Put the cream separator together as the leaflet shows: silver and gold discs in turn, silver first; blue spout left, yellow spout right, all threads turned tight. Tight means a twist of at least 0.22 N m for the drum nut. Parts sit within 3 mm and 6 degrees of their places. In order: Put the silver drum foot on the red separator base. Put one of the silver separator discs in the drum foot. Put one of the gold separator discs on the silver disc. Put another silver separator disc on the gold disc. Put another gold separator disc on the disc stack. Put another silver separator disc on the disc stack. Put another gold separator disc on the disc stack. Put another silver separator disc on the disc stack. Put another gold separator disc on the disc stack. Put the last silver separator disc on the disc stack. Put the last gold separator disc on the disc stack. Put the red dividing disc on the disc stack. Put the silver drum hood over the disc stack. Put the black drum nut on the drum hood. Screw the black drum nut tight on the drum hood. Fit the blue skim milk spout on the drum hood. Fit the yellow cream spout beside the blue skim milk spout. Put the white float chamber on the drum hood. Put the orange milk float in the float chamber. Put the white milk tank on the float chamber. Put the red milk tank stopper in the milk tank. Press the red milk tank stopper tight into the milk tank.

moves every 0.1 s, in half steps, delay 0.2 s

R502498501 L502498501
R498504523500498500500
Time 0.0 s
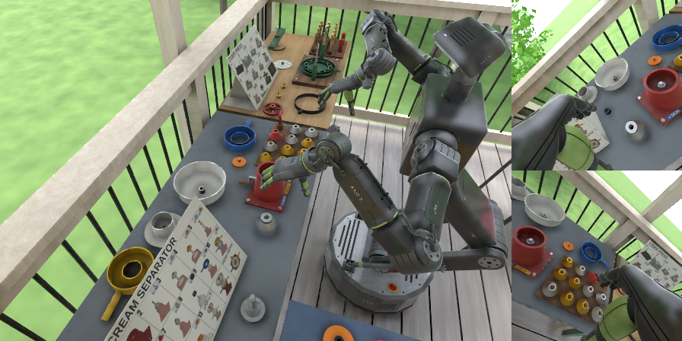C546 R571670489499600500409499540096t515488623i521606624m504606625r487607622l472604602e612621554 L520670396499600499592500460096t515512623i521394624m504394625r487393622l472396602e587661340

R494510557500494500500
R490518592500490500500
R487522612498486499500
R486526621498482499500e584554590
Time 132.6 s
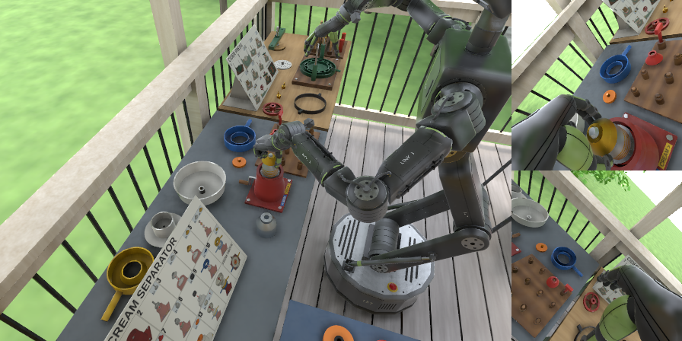C546 R563645545500600500401500515096t515488623i521606624m504606625r487607622l472604602e649607586 L510697451500600501566501425054t515488624i524418625m506419626r490460565l478461559e564647366

L502512501
L503506499
L503500499
hold
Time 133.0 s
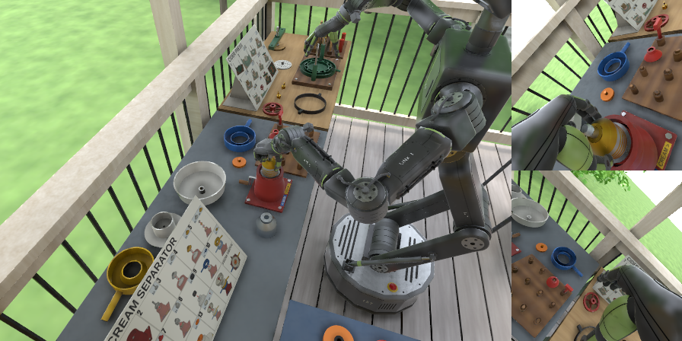C546 R563645545500600500401500515096t515488623i521606624m504606625r487607622l472604602e649607586 L510701451500600501566501425054t515488624i524418625m506419626r490460565l478461559e564649367

hold
Lt500499500
Lt501500500i500501500
Lt500502500i500498500m500498500
Lt500505500i500495500m500495500
Li500495500m500495500
Li500497500m500495500
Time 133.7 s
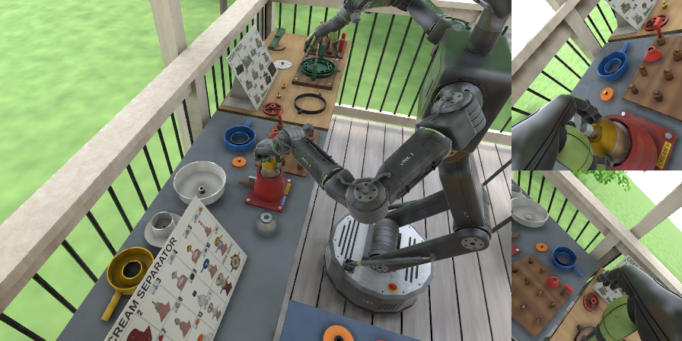C546 R563645545500600500401500515096t515488623i521606624m504606625r487607622l472604602e649607586 L510701451500600501566501425055t515489624i524418625m506419626r490460565l478461559e564649367

Lr500500501l500500501
hold
L502482501l501500501
L502452501
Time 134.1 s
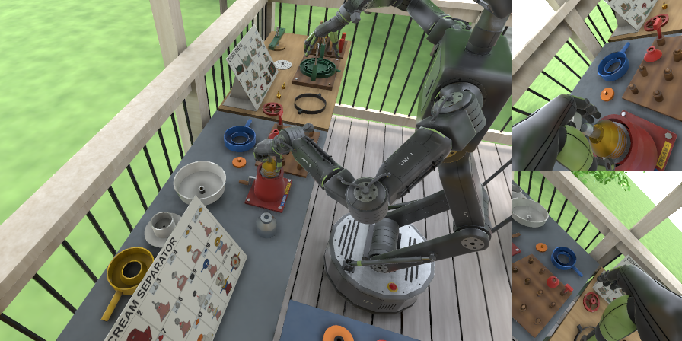C546 R563645545500600500401500515096t515488623i521606624m504606625r487607622l472604602e649607586 L510701451500600501566501425065t515493624i524413626m506413626r490460565l478461559e564649367

L501422498
L501406498
L505422518t500488500i500511500m500512500
L510464551500502500500
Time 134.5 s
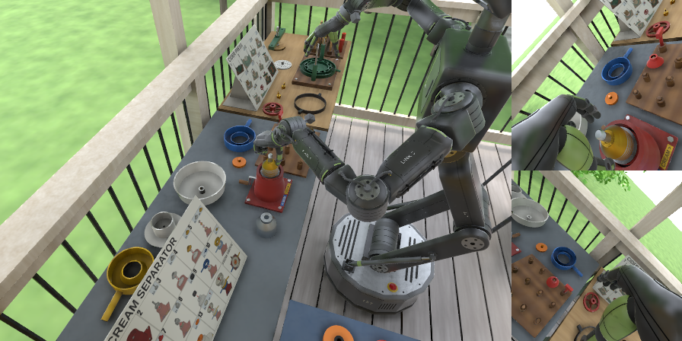C546 R563645545500600500401500515096t515488623i521606624m504606625r487607622l472604602e649607586 L510689451499600501566501425065t515493624i524413626m506413626r490460566l479461560e563646366

L513502585502506501500t500489500i500511500m500512500
L514528611501510503500t500498500i500501500m500502499e465526583
L519540625501512503500t500493499i500503499m500504498r500500498l500500498
L520544627503512503500t500501500i500502500m500502500r501500500l501500500
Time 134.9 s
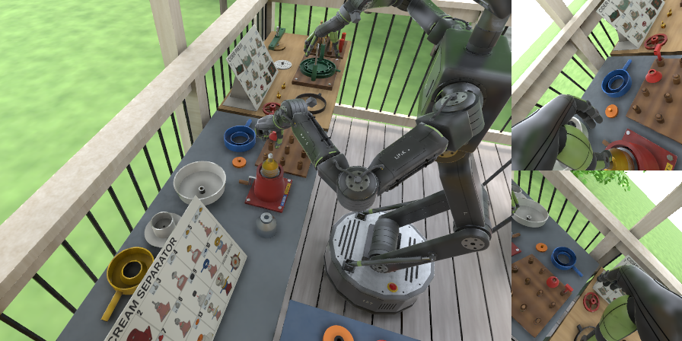C546 R563645545500600500401500515096t515488623i521606624m504606625r487607622l472604602e649607586 L511684464499600502564502423042t515482625i524425626m506425626r490460566l479461560e559645373

L520548623503514503500t500497499i500504499m500504499r500500499l500500499
L519552620503514503500t500499500i500501500m500500501r500500501l500500501
L517556619503514503500t500499500
L518558617504514502500t500501501r500500501
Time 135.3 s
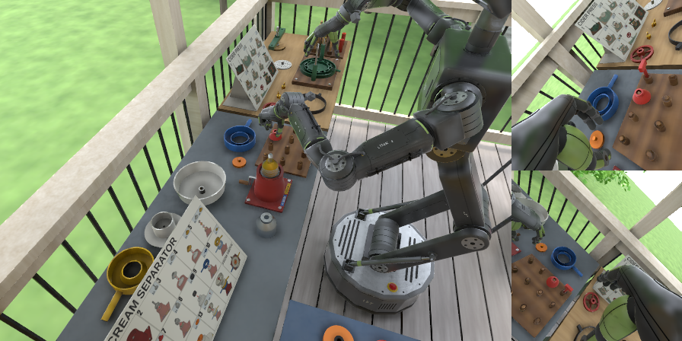C546 R563645545500600500401500515096t515488623i521606624m504606625r487607622l472604602e649607586 L515694491498600503556504417037t515479624i524427625m506428625r490460565l479461559e553652395

L517562615504514502500
L515568609505512504500t500501500
L512566591503508503500e528510600
L508558561503504503500e526506575
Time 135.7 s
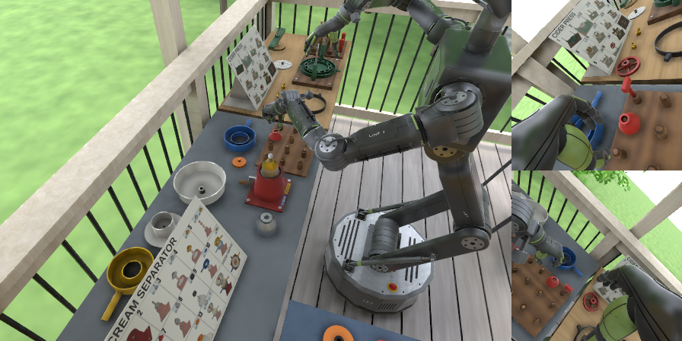C546 R563645545500600500401500515096t515488623i521606624m504606625r487607622l472604602e649607586 L518708517498600505547505412038t515480625i524427625m506427626r490460566l478461559e555658419

L504538530503502503500
L501518507
hold
hold
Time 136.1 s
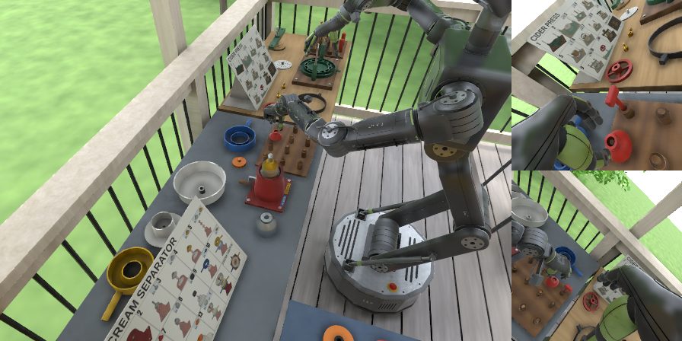C546 R563645546500600500401500515096t515488623i521606624m504606625r487607622l472604602e649607586 L520718530496600506543507410038t515480624i524427625m506427626r490460566l478461559e560660435

L502498496
L502506496501500498500
L502522495
L504532495501502498500
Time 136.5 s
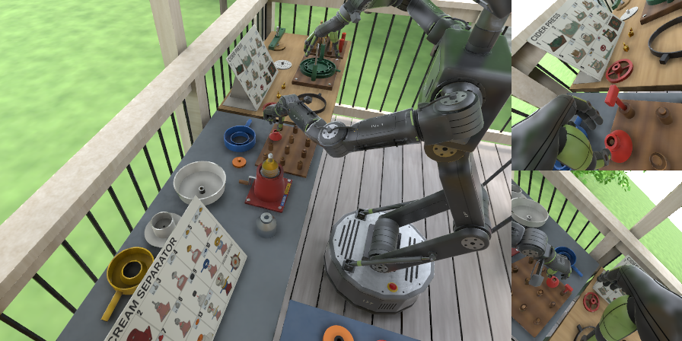C546 R563645545500600500401500515096t515488623i521606624m504606625r487607622l472604602e649607586 L519719529496600506543507410038t515480624i524427625m506427626r490460566l478461559e561660435

L504534495
L502526496
L502516496
L502506496
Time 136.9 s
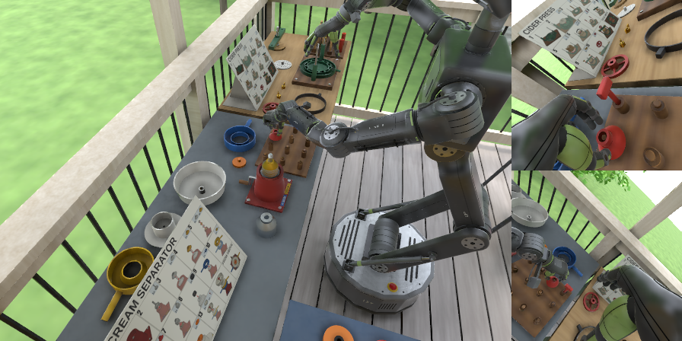C546 R563645546500600500401500515096t515488623i521606624m504606625r487607622l472604602e649607586 L520726529498600506543507410038t515480624i524427625m506427626r490460566l478461559e563662437

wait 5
L502498496
hold
hold
L502496496
hold
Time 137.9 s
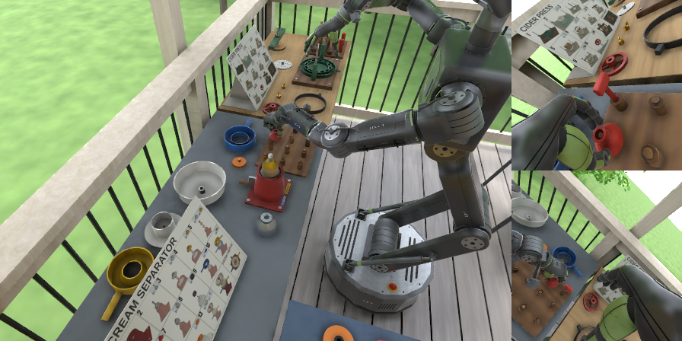C546 R563645545500600500401500515096t515488623i521606624m504606625r487607622l472604602e649607586 L520728529498600507543507410038t515480624i524427625m506427626r490460566l478461559e564663437

Lt500495500i500504500m500505500
hold
Lt500495500i500504500m500506500
Lt500496500i500504500m500506500
Lt500496500i500504500m500506500
Lt500496500i500504500m500506500
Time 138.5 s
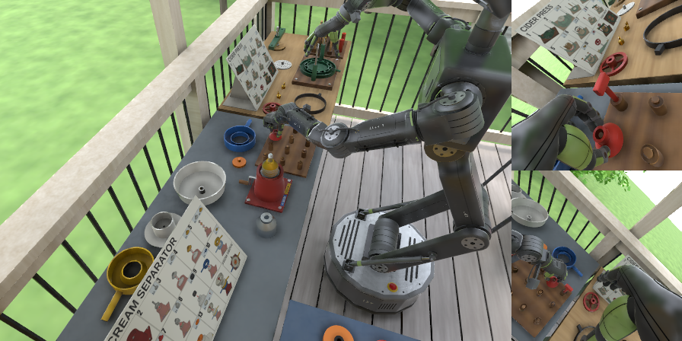C546 R563645545500600500401500515096t515488623i521606624m504606625r487607622l472604602e649607586 L520728528498600506543507410029t515475624i524431625m506432626r490460566l478461559e563663437

Lt500496500i500504500m500506500
Lt500501500i500504500m500501499
Li500502500m500500499
Lt500494499m500503499r500500499l500500499
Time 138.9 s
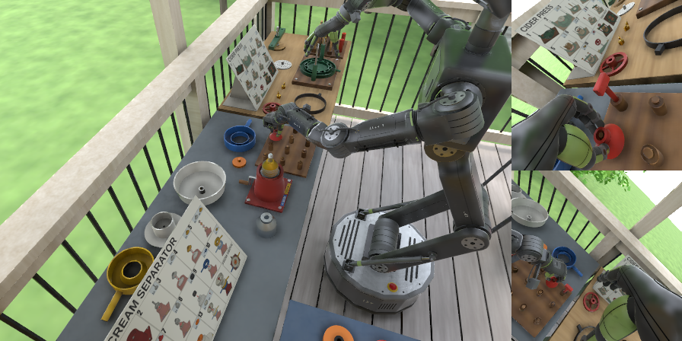C546 R563645545500600500401500515096t515488623i521606624m504606625r487607622l472604602e649607586 L520728529498600507543507410021t515472625i524435625m506438626r490460566l478461559e563663437

Li500500499m500504499r500500497l500500498
Lt500494499i499501499l501500497
Lr500500497
Lt500496499r500499498l501499498
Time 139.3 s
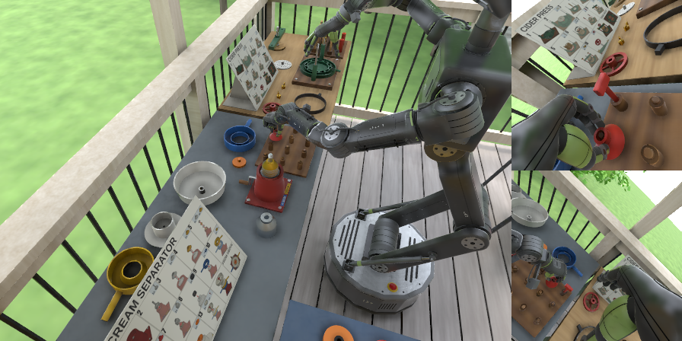C546 R563645545500600500401500515096t515488623i521606624m504606625r487607622l472604602e649607586 L520728529498600507543507410020t515472625i524436625m506438626r490460565l478461559e563663437

Li500502500r500499498
L502496496l500499499
L502486496
L502472496
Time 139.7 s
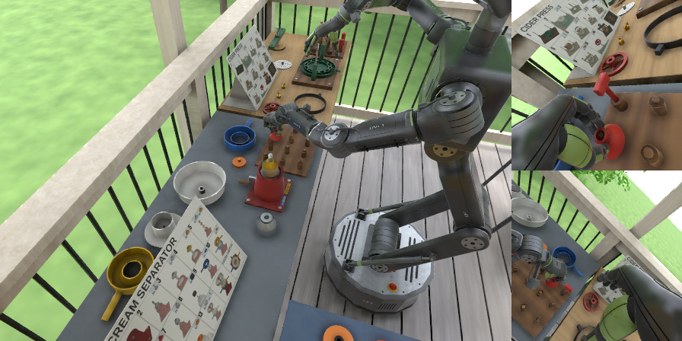C546 R563645545500600500401500515096t515488623i521606624m504606625r487607622l472604602e649607586 L520727528498600507543507410020t515472625i523435625m506438626r490459562l479460556e563663437

L503458497
L503452493
L499444469
L494438440
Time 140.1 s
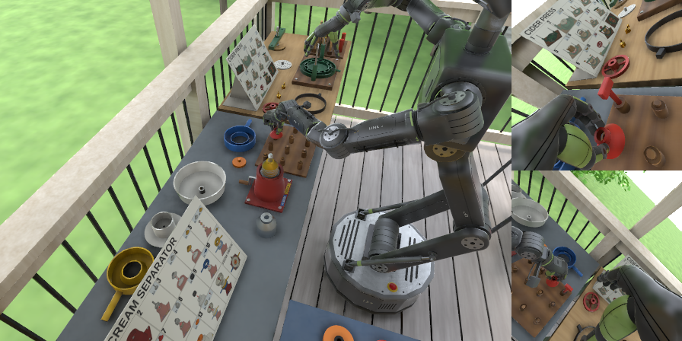C546 R563645545500600500401500515096t515488623i521606624m504606625r487607622l472604602e649607586 L520723528497600506543507410020t515472624i524435625m506439626r490459561l479460555e562662435

L488432409e467482402
L488428390e471476388
L488430379e482474384
L489430377498498499500e491470388
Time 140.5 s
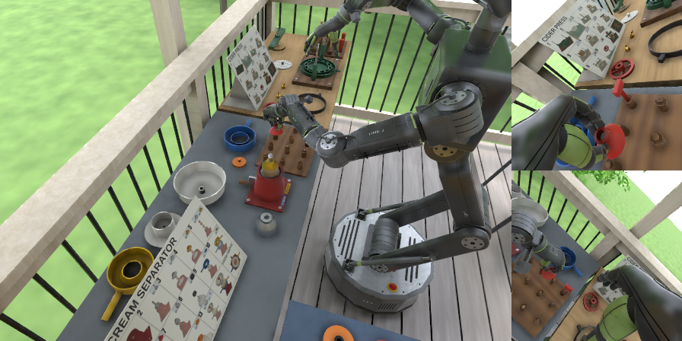C546 R563645546500600500401500515096t515488623i521606624m504606625r487607622l472604602e649607586 L518710517497600507543507410020t515472624i524436625m506439625r490459561l479460555e556659420

L487434378e498466392
L487434378
L487434378501500498500
L488436381
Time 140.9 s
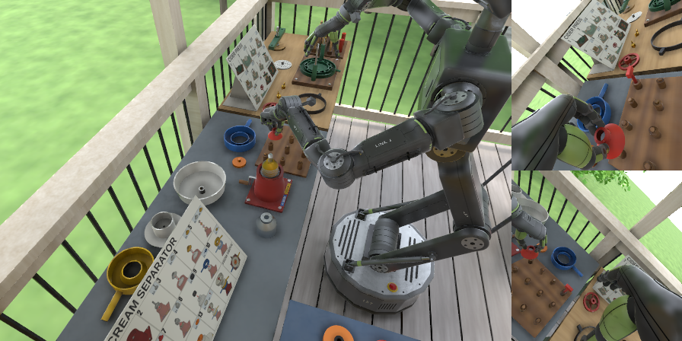C546 R563645545500600500401500515096t515488623i521606624m504606625r487607622l472604602e649607586 L516695491496600506544507410019t515472624i524436625m506439625r490459561l479460555e554653395

L488448398
L492462424
L496478459
hold
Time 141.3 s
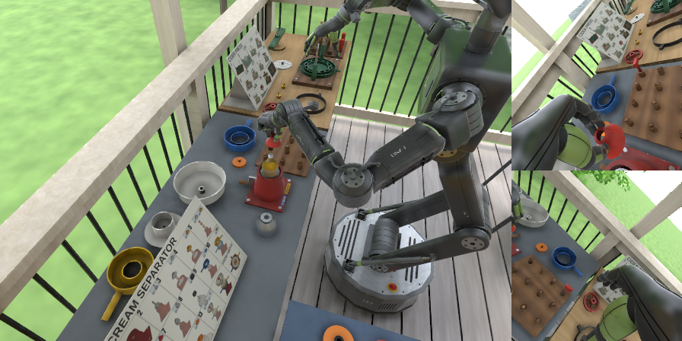C546 R563644545500600500401500515096t515488623i521606624m504606625r487607622l472604602e649607586 L513683467496600507544508411019t515472624i524436625m506439625r490459561l479460555e558645375

hold
hold
hold
hold
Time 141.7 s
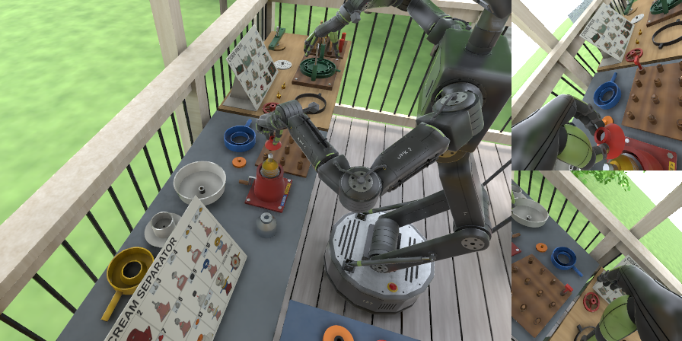C546 R563645545500600500401500515096t515488623i521606624m504606625r487607622l472604602e649607586 L512680461497600506544507410019t515472624i524436625m506439625r490459561l479460555e559643371

hold
L502498501
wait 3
L498498479
L494498460
L491498457
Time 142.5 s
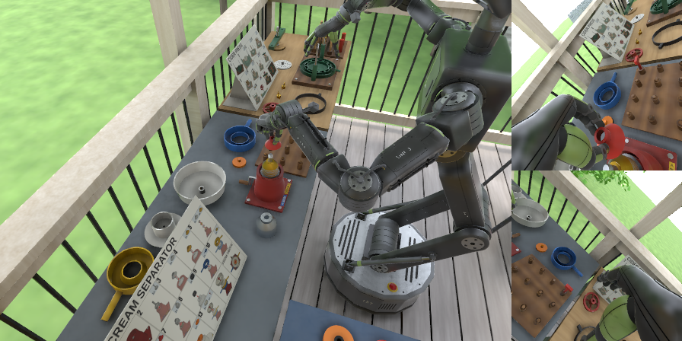C546 R563645545500600500401500515096t515488623i521606624m504606625r487607622l472604602e649607586 L512680462497600506544507410019t515472624i524436625m506439625r490459561l479460555e559643371

L493498462
L495500472
L497504481
L500506491
